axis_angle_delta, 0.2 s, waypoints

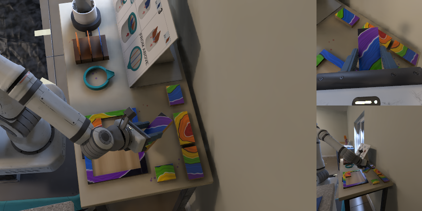R 501 -116 87, 69 37 -62, 63 -73 27, 48. Camera 446 -528 1138, 7 42 -90, 100 -8 4

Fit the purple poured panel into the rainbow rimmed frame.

position: -1.3 -0.4 -0.1; rotation: 0.16 -0.17 -0.97 19.5; gripper: 3.8
